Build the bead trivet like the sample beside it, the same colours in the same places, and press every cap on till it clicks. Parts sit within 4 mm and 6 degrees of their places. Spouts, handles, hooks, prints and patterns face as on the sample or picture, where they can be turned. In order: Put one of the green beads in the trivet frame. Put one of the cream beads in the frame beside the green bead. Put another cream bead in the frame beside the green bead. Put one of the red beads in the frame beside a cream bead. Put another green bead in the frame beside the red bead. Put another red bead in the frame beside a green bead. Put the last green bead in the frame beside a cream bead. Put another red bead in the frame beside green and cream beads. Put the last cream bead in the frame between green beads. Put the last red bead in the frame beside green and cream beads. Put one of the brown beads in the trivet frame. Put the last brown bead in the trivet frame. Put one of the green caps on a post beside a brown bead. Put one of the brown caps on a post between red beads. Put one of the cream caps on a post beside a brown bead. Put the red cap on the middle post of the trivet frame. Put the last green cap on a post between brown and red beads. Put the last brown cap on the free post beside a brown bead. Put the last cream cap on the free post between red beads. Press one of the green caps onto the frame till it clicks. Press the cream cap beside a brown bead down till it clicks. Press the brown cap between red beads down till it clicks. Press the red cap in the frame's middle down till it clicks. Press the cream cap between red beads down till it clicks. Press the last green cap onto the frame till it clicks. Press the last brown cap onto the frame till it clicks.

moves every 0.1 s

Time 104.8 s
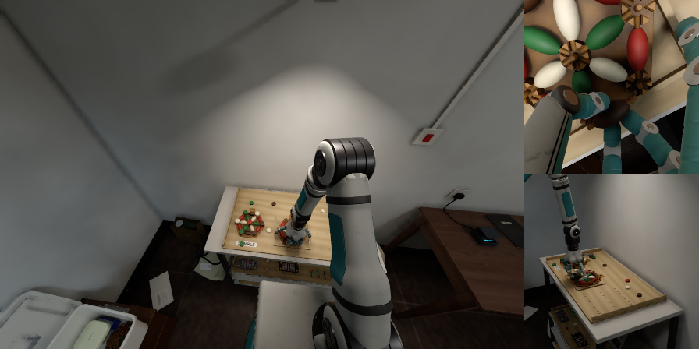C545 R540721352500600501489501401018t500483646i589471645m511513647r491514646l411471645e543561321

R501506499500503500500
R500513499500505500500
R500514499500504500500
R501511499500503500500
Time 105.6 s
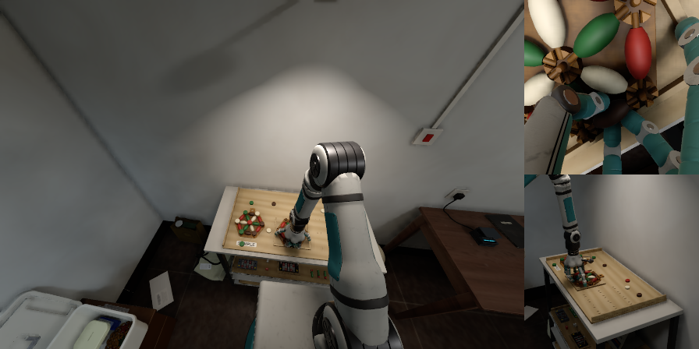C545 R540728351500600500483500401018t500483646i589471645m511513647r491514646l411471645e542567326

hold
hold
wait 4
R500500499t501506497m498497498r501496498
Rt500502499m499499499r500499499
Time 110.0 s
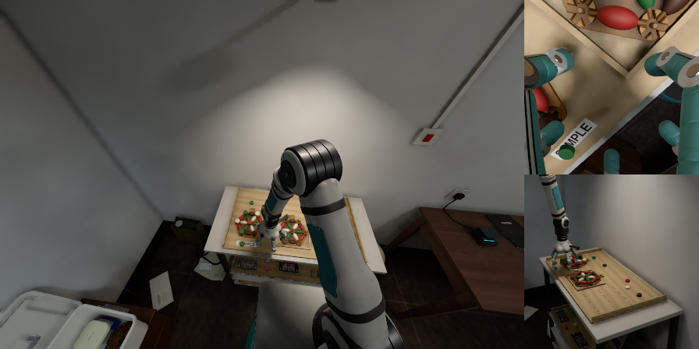C545 R507717351500600500464500407104t500436647i556482647m534547646r466547646l445482646e524560315

R464499498500507500500t500508500i489504500m493491500r507491500l511504500
R464499498500506501500t500508500i489504500m493490500r507490500l511504500
R465499498500506501500t500508500i489504500m493490500r507490500l511504500
R465500498500506500500t500509500i489504500m493490500r507490500l511503500
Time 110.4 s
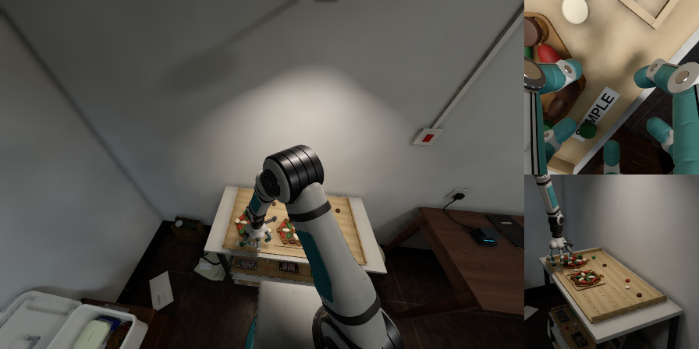C545 R491717350500600500455500411079t500446647i543486647m526535647r474536647l458487646e515562313

R464500499500506500500t500510500i495501500m497496500r503496500l505501500
R465502499500506501500t500511500i495501500m497496500r503496500l505501500
R469505498500506501500t500511500i496501500
R475507498500505501500t500501499i497501499
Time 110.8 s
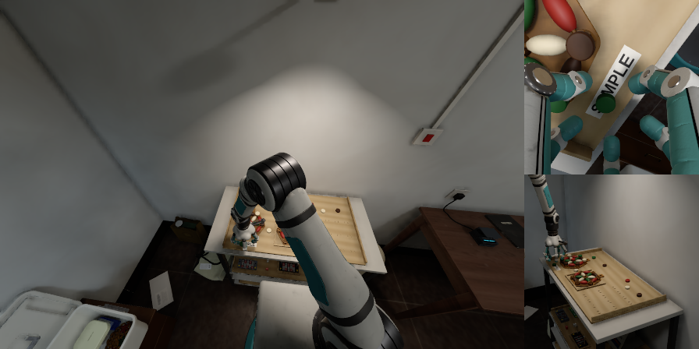C545 R477719350500600500447500415062t500459647i536488647m522531646r478531646l464488646e507566311

R482507499500503500500t500504499i490503498m495493498r505493498l509503498
R490505499t500503500i499500500m500499500r500499500l501501500
R497501499500501501500
R500499499t500499500i502500500m501501500r499501500l499500500
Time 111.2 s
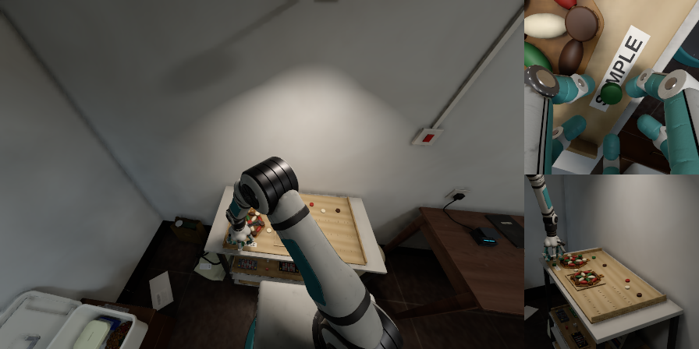C545 R473721350500600499445500417057t500461646i534489646m521529646r479529646l466489646e504569311

Rt500502500i502500500m501502500r499502500l498499500
Rt500500501i501500500m500501500r500501500l499499500
R501505499t500504501i497501501m498498501r502498501l503501501
R501515499501499500500t500506500i493502501m496494501r504494501l507502501
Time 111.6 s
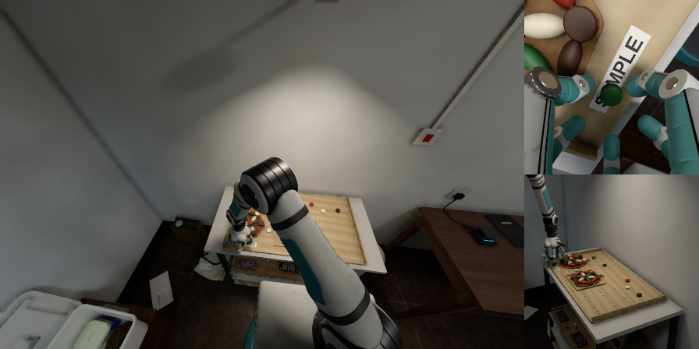C545 R473723350500600500445500417055t500463647i533489647m521528647r479528647l467489647e504570312

R501520499t500509499i490503500m494492500r506492500l510503500
R500518500t500510500i489503500m493491500r507491500l511504500
R501512499t500511500i489504500m493491500r507491500l511504500
R501507499t500511500i495502500l505502500
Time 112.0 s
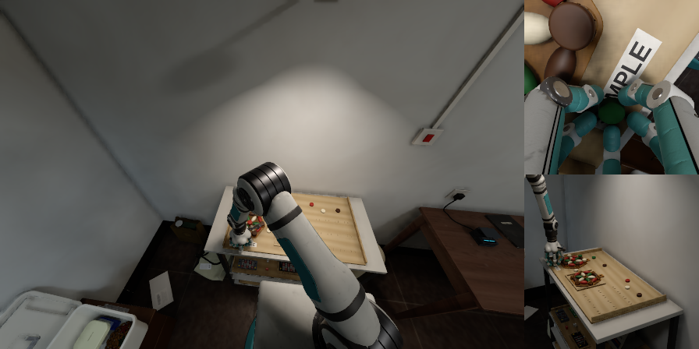C545 R473730350500600500445500416030t500476647i521493647m513518647r487519647l479493647e501576315

Rt500506499i494502499m497495499r503495499l506502499
Rt500505499m497496499r502496499
Rt500503498i494502497m496495497r503495497l506502497
Rt500506497i491503495m494491495r506492495l509503495
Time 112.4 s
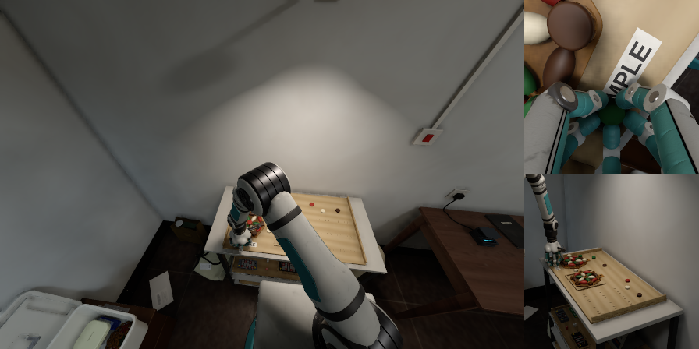C545 R473730350500600500446500416023t500480646i519494647m511516647r488516647l482494646e501576315

Ri490503495r506492495l509503495
Ri491503496
R501499499
R501491499
R502481499
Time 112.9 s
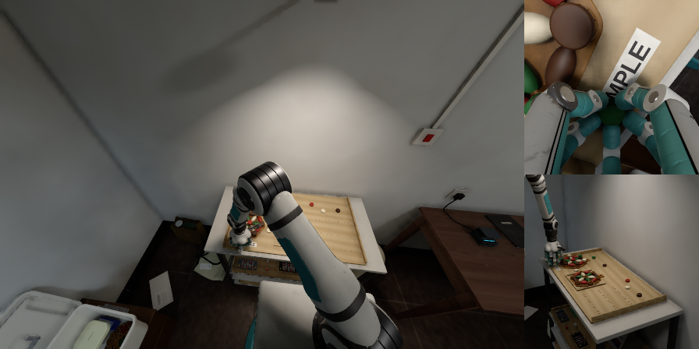C545 R473728350500600500445500416022t500481646i518494646m511515646r489515646l482494646e502575314

R508474500501503500500
R518474500500506499500
R529479500500509500500
R538486501500512500500
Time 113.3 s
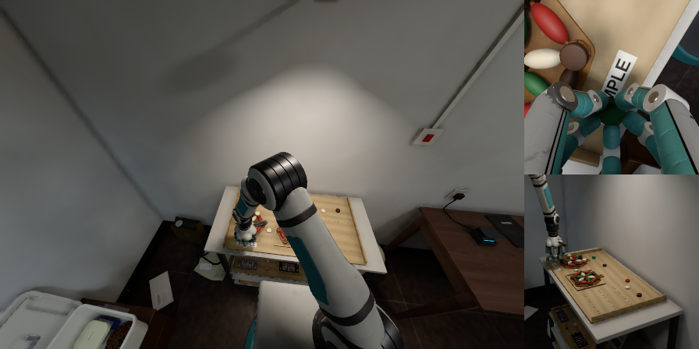C545 R482719350500600501437501422022t500481646i518494646m511515646r489515646l482494646e508566312

R545491501500515500500
R549495502500516500500
R551498502500517500500
R550499501500517499500
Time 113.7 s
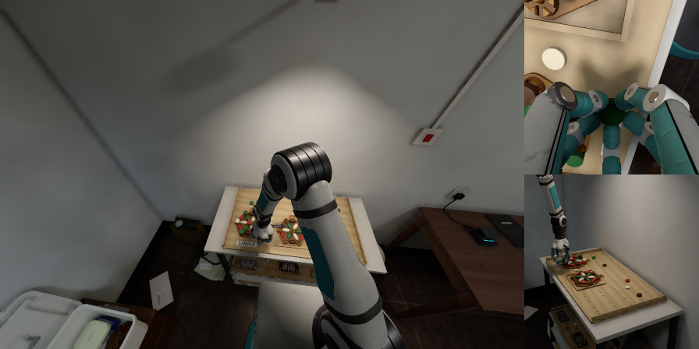C545 R503717351500600500420500440022t500481646i518494646m511515646r489515646l482494646e519561314

R550499501500516499500
R550500501500516500500
R547501501500515500500
R541503501500514499500
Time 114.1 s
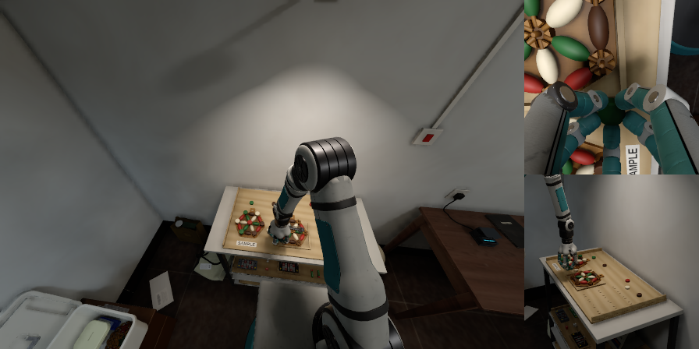C545 R523718352500600500408500461022t500481646i518494646m511515646r489515646l482494646e531560317

R531503501500511499500
R522503500500507500500
R512502499500503500500
R504500499500501499500
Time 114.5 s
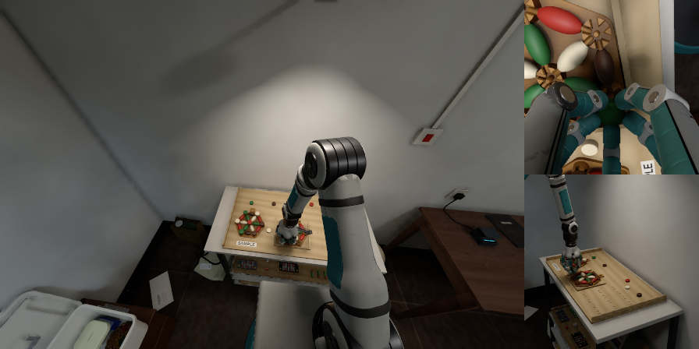C545 R531719353500600500405500469022t500481646i518494646m511515646r489515646l482494646e537560320

Rm494493496
hold
R501500499
R501504499
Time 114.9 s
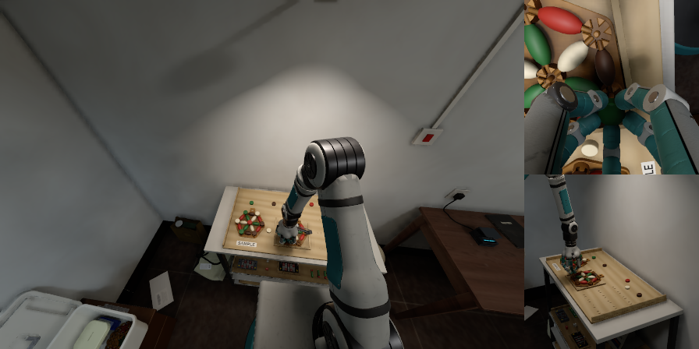C545 R531720353501600500405501469022t500481646i518494646m511516646r489515646l482494646e537560320

R501508499
R501509499
R501508500
R501505500
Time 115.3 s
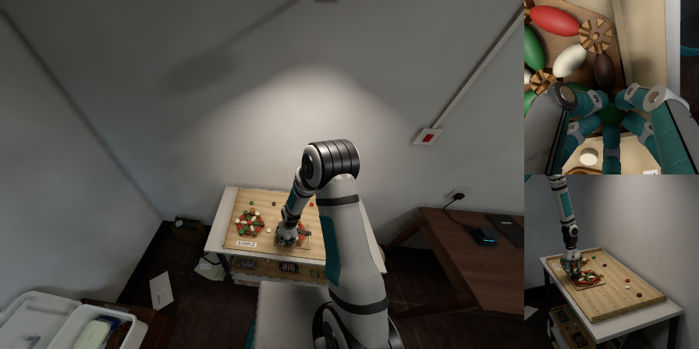C545 R531724353501600500405501469022t500481646i518494646m511516646r489515646l482494646e537563322

R501503499
hold
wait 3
R500500499t500504498i493502497m496495497r504495497l506502497
Rt500501499i498501499m499498499r501498499l502501499
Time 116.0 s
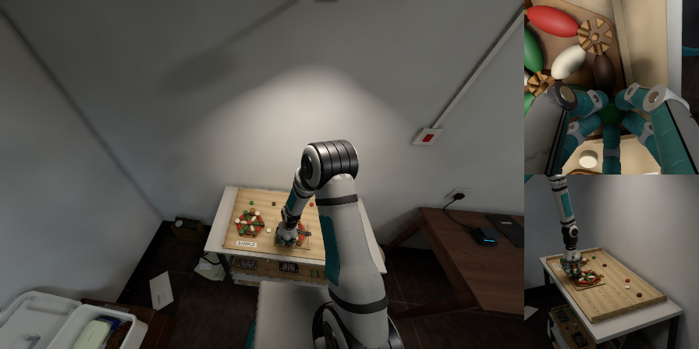C545 R531724353501600500405501469022t500481646i518494646m511516646r489515646l482494646e536564323

R501500499t500499500i501500500m500501500r500501500l499500500
Rr500501500
Rt500499500i501500500m500501500r500501500l499500500
Rt500499500m501501500r499501500
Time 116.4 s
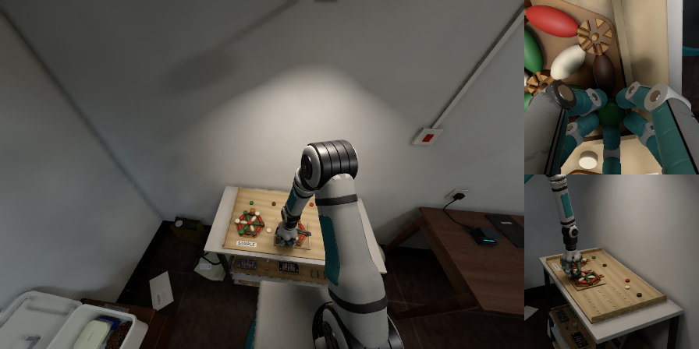C545 R531724353501600500405501469026t500479646i520494647m512517647r488517647l480494646e536564323

Rt500498500i502499500l498499500
Rt500499500
R501495499t500498500i503499500m502502500r498502500l498499500
R501486499t500495500i506498500m504505500r496505500l495498500
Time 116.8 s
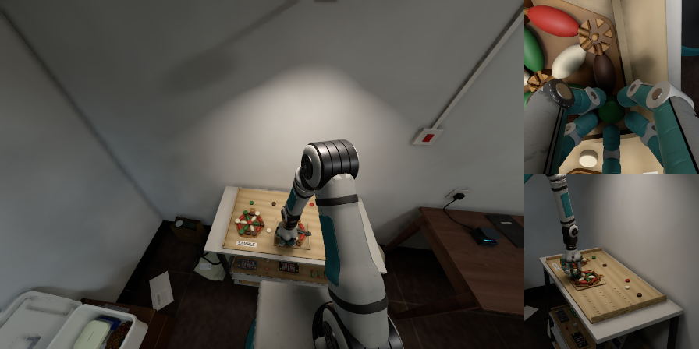C545 R531723353501600500405501469030t500477646i522493647m513519647r487518647l478493646e536564322

R504481501t500491500i508497500m506508500r494508500l491497500
R511485505500501500500t500489500i510497500m507509500r493509500l489497500
R521491511500502500500t500490500i509497500m506508500r494508500l490497500
R531495517500503501500
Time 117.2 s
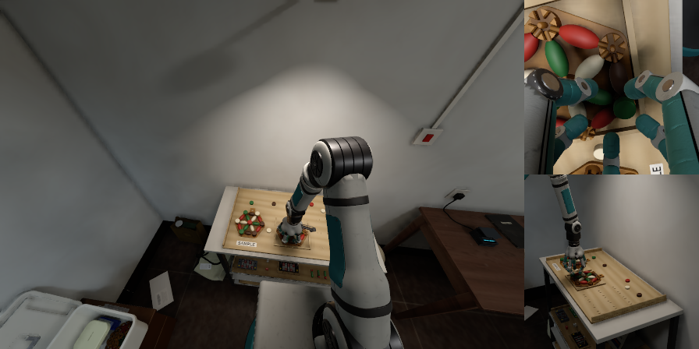C545 R537718357501600500404501471054t500465646i533489647m520528647r479528646l467489646e540560320

R539497522500503501500r498503500
R545498524500504500500
R547498526501504499500i501500500
R548499526501504499500
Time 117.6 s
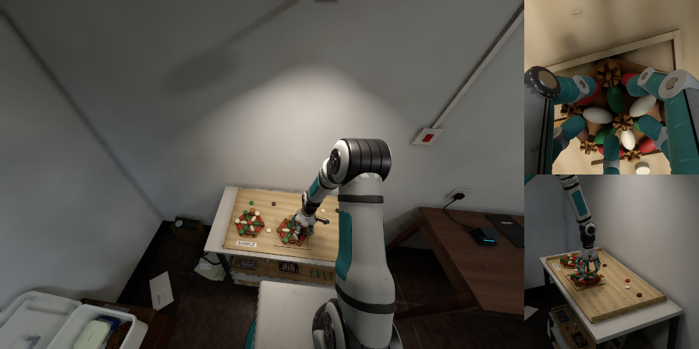C545 R556717368500600500403500477058t500463646i535489647m522530647r478530646l465489646e552562322

R548499526500504500500
R548499526500504500500
R548499526500504500500
R547500526500504499500
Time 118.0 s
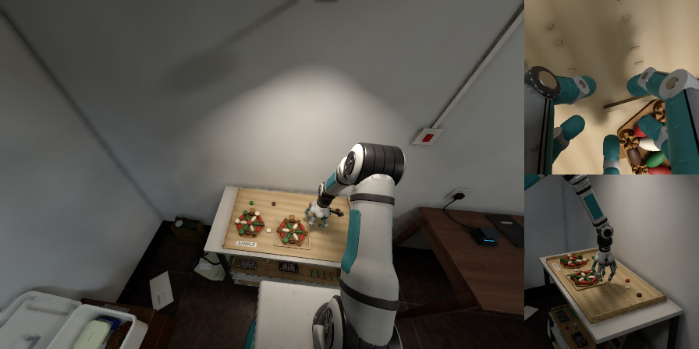C545 R577717380500600499401499483058t500463646i535489647m522530647r478530646l465489646e564568325

R547499526501505499500
R547499526501505500500
R548499526501504500500
R548500526500504499500
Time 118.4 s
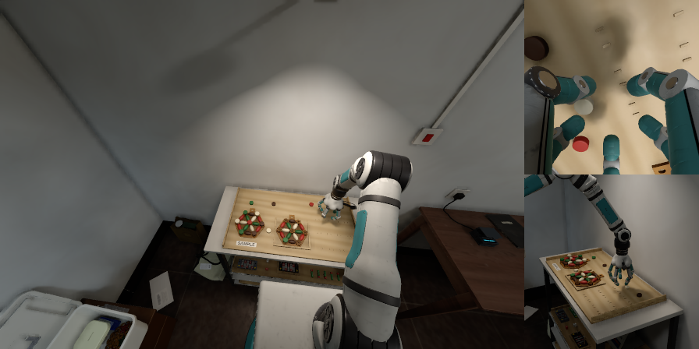C545 R595717390500600500401500489058t500463646i535489647m522530647r478530646l465489646e574576328

R545502526500504499500
R542505524501504500500
R535507519501503500500
R526507514
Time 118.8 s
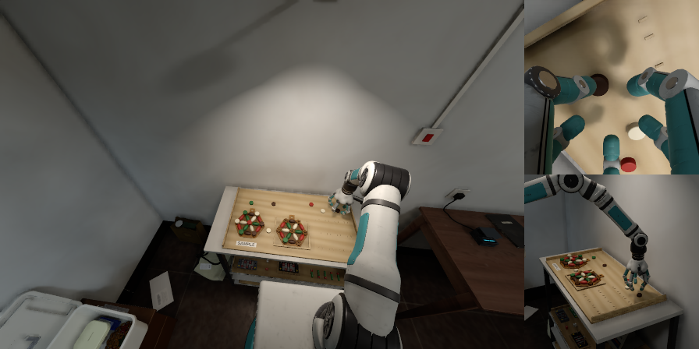C545 R614720401499600500400499494058t500463646i535489647m522530647r478530646l465489646e582589331

R516505508500501499500
R507502503
R501500500
hold
hold
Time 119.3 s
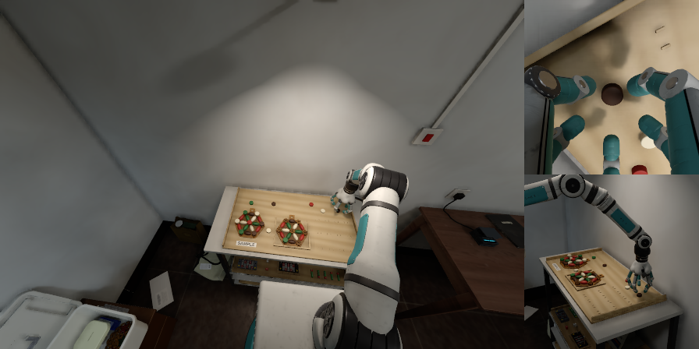C545 R617721403500600500400500495058t500463646i535489647m522530647r478530646l465489646e584593332

hold
hold
R499499499
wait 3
R499509499t500502500i497501500m498497500r502498500l502501500
R499519499t500506500i493502500m496494500r504495500l506502500
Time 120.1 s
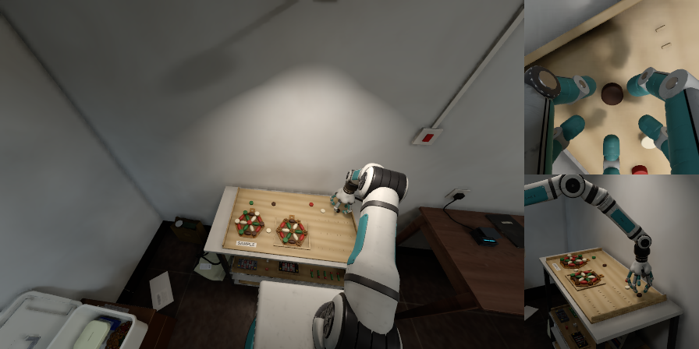C545 R617723403500600500400500495057t500463646i535489647m521529647r478529646l465489646e584594332

R500521499t500509500i490503500m494492500r506492500l509503500
R500515500501501500500t500510500i489503500m493491500r507491500l510503500
R500510499t500511500i489504500m493491500r507491500l511503500
R500505499t500511500i494502500r507491500l511503500
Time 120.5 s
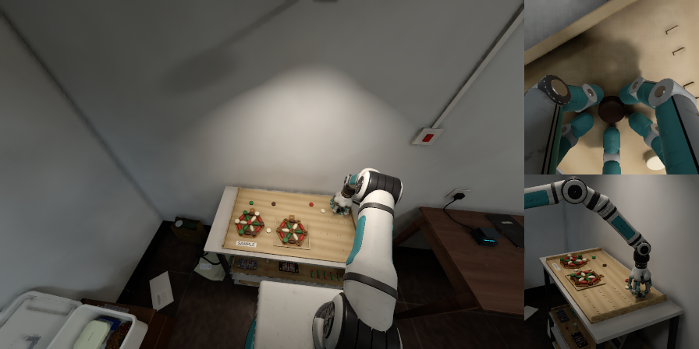C545 R617730403500600500400500496033t500475646i523492647m514520647r485520647l476492647e585600333

Rt500504500i494502499m497495499r503495500l505502500
Rt500504500i495502499m497496499r503496499l505502499
Rt500502499i495502498m497496498r502496498l503501498
Rt500506497i492503496m494493496r505493496l508502496
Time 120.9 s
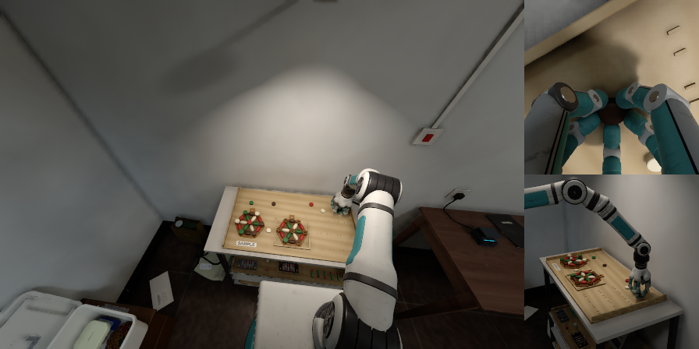C545 R617730403500600500400500496024t500480647i519494647m512516647r489516647l481494647e585600333

Ri491503495m494492495r505492495l508503495
hold
R500498499
R500489499i492502496m495493496r505494496l507502497
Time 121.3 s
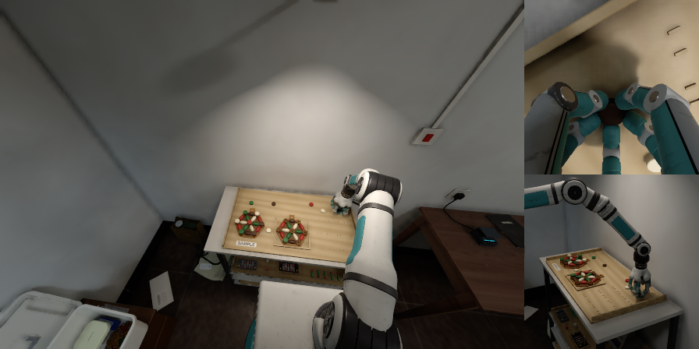C545 R617731403500600500400500496022t500481646i518494646m511516646r489515646l482494646e585600333

R498479498t500505497
R492473494
R483474488500501500500
R474480482500502500500
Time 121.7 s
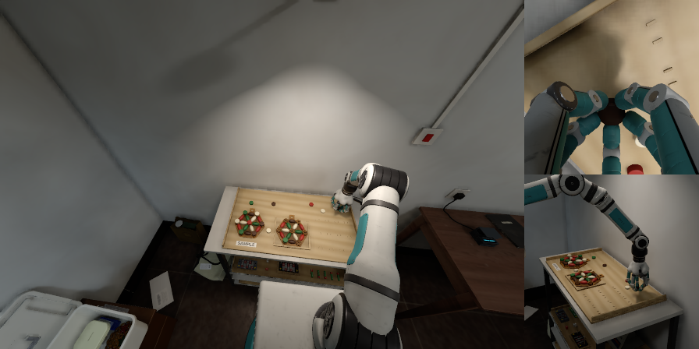C545 R613721401500600501400500497022t500481646i518494646m511516646r489515646l482494646e582590331

R467487478500503500500
R462493475499503501500
R459496473499503501500
R459498472500503500500
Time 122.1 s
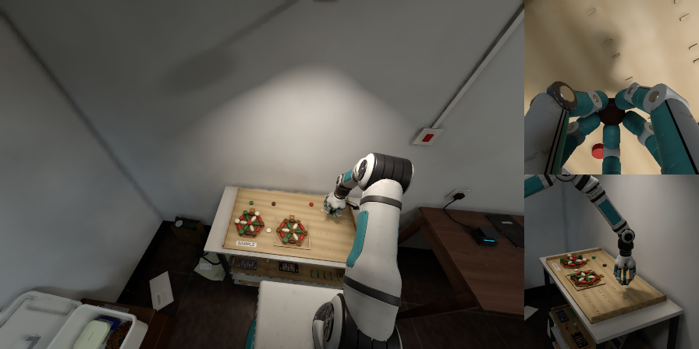C545 R597717390500600500400500501022t500481646i518494646m511516646r489515646l482494646e575577328

R459498472500503500500
R459499473500503500500
R459499473500503500500
R459500472500503501500
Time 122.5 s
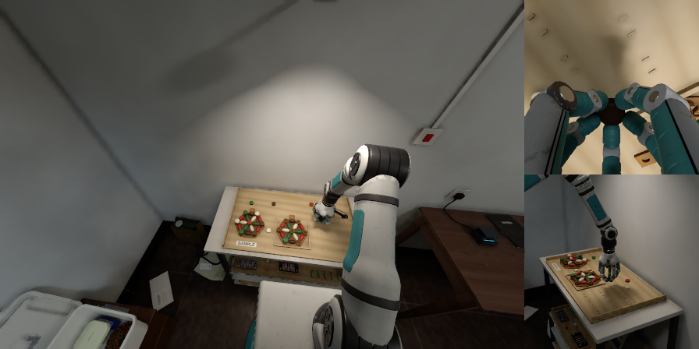C545 R579717379501600501400501506022t500481646i518494646m511516646r489515646l482494646e566568325

R460501472499503501500
R463502474499503501500
R467502478500503500500
R476503483
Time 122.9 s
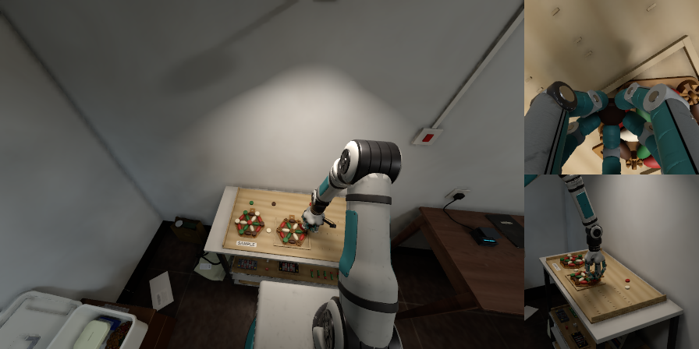C545 R565718369500600500400500510022t500481646i518494646m511516646r489515646l482494646e558564323

R485503489500501501500
R493502494
hold
hold
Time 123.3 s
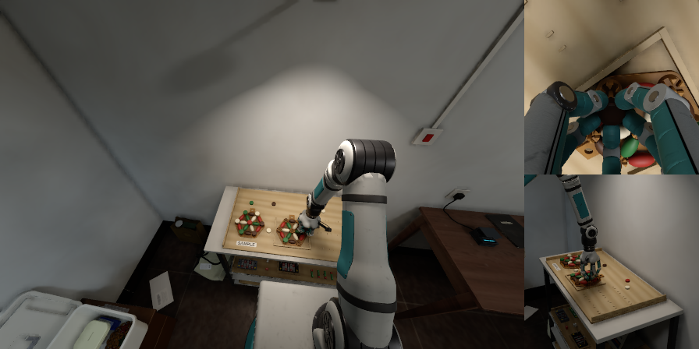C545 R559719365500600500401500511022t500481646i518494646m511516646r489515646l482494646e555563323

hold
hold
hold
R502499499
hold
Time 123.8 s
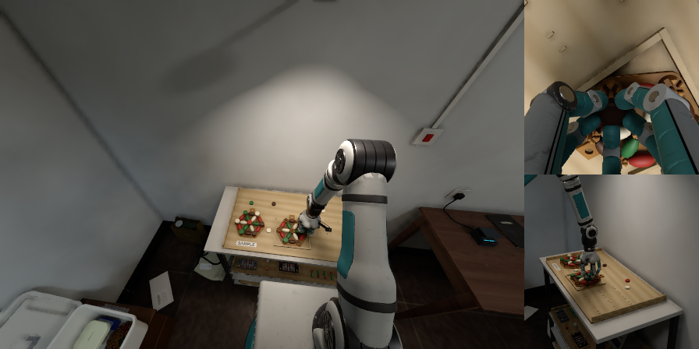C545 R559719365500600500401500511022t500481646i518494646m511516646r489515646l482494646e556564323

hold
hold
R501504499
R501509499
R501510499
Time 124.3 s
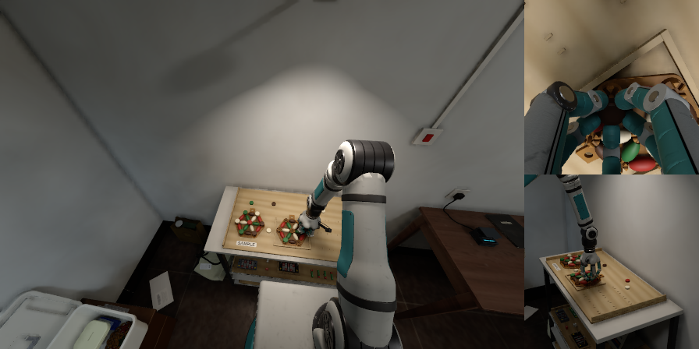C545 R559721365500600500401500511022t500481646i518494646m511516646r489515646l482494646e556565324

R501507499
R501505499
R501503499
hold
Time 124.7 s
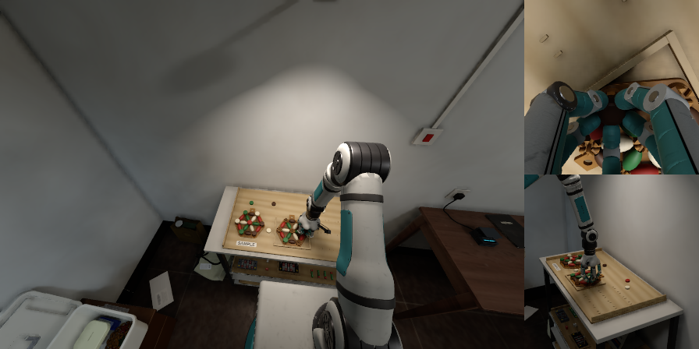C545 R559724365500600500401500511022t500481646i518494646m511516646r489515646l482494646e556567326

hold
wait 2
R500500499t500504498i494501497m496495497r503495497l506502497
Rt500501499i498500499m499498499r501498499l502501499
Rt500499500i501500500m500501500r500501500l499500500
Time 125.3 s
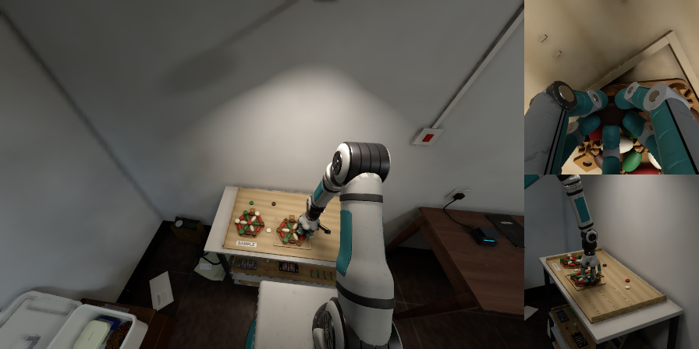C545 R559724365500600500401500511023t500480646i519493646m511516646r488515646l482494646e556567326

R501500499r500501500
Rt500499500i501500500m500501500r500501500l499500500
Rm501501500r499501500
Rt500499500i501500500l499499500
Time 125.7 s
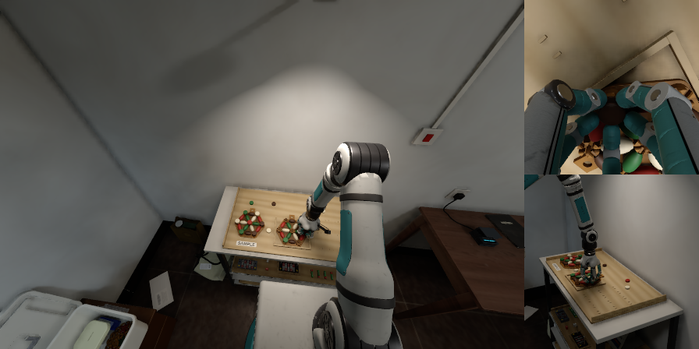C545 R559725365500600500401500511026t500479646i520493647m512517647r488517647l480493646e556568326

hold
R501495499t500498500i502499500m502502500r498502500l497499500
R501486499t500494500i506498500m504505500r496505500l494498500
R503481502t500491500i509497500m506508500r494508500l491498500
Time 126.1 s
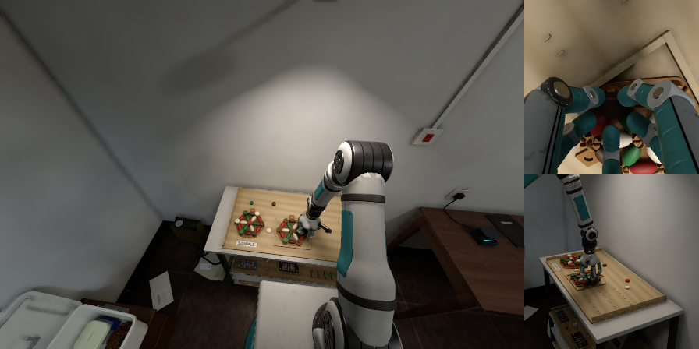C545 R559722365500600500401500511031t500476646i522492647m514519647r486519646l478492646e556566325

R508485508500501500500t500489500i511497500m507509500r493510500l489497500
R515491515500502500500t500490500i510497500m506508500r494509500l490497500
R523495523500503500500
R529497530500504500500
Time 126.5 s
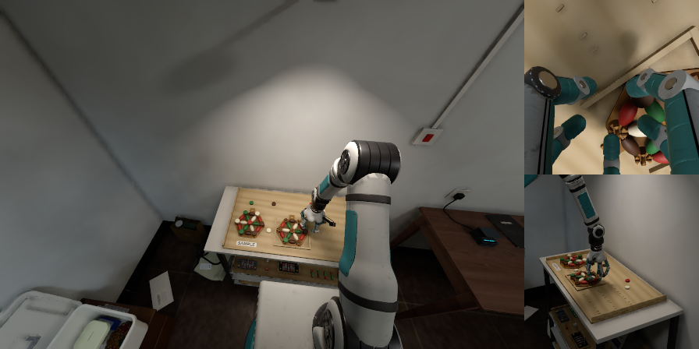C545 R567717373500600500401500515056t500463646i534489647m521529647r479529646l466489646e559565324

R533498535500504500500
R536498537500504499500
R537500537500505499500
R535502536500505500500
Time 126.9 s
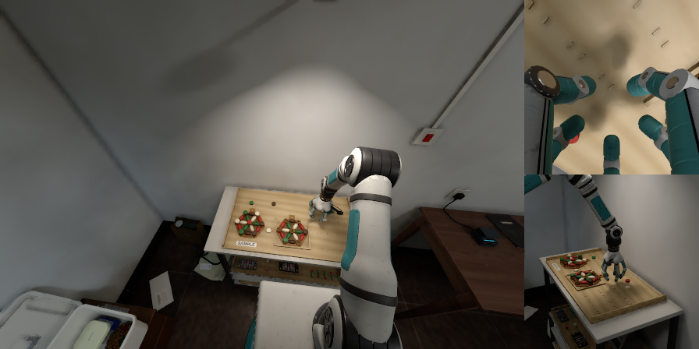C545 R582718390500600499402500522058t500463646i535489647m522530647r478530646l465488646e566573328

R532505534501504500500
R528506529501503500500
R521507521500503499500
R514506513
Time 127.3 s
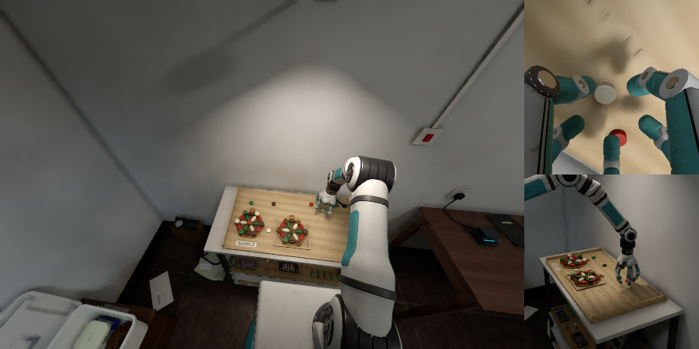C545 R592720401500600499403500526058t500463646i535489647m522530647r478530646l465488646e572584333

R506503505501501500500
hold
hold
hold
hold
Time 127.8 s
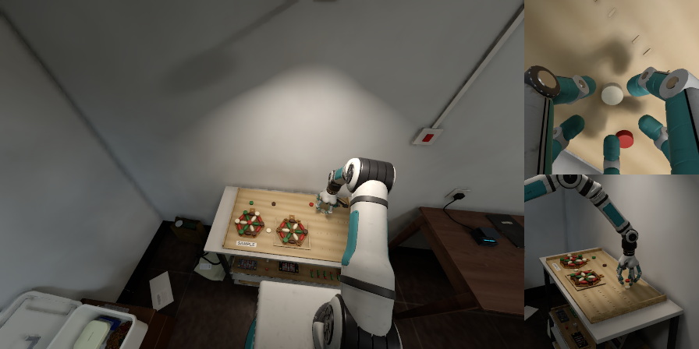C545 R594721402500600500404500527058t500463646i535489647m522530647r478530646l465488646e573586333

hold
R499499499
hold
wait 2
R500509499t500501500i497501500m498498500r501498500l502501500
